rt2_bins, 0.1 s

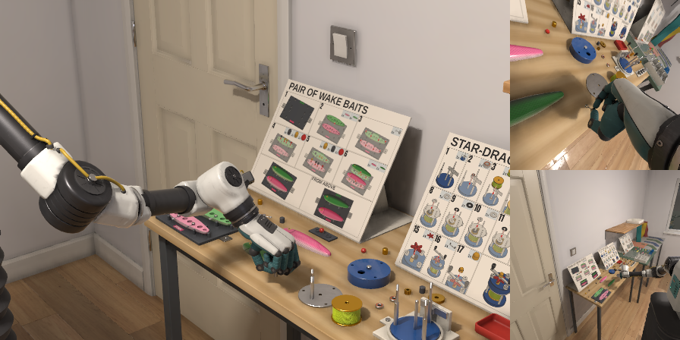R 323 -659 29, 0 0 -100, 13 -99 0, 0, tips 17 36 106, 19 54 107, 7 44 69, -10 41 61, -22 40 55. Base. Camera -964 -1256 837, 83 41 -38, 44 -90 -2

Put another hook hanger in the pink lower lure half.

0 128 129 128 128 128 128 255 128 128 128 128 128 128 128 128 128 128 128 128 128 128 128 126 121 133
